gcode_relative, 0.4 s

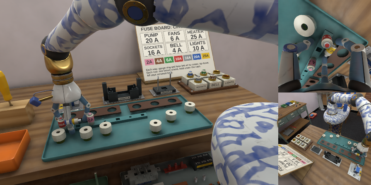R 448 486 23, -1 0 -100, 100 -1 -1, 66, tips 0 -41 147, 36 21 147, -35 20 147. Base. Camera -110 384 371, 88 -21 -43, -24 -97 -4

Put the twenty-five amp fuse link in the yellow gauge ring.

G91 G1 X0.0 Y0.0 Z0.0 A0.0 B0.0 C0.0 S51.3
M100 (thumb) 0.0 9.0 0.0
M100 (index) -6.5 -4.2 0.1
M100 (middle) 6.0 -3.7 0.0
